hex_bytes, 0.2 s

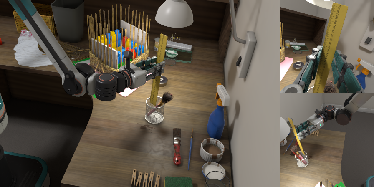R 85 623 988, 69 10 72, 72 0 -69, 33. Camera 1661, 2 61 79, 100 -4 0

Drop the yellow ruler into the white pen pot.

6D77F484D7F57AA817C02
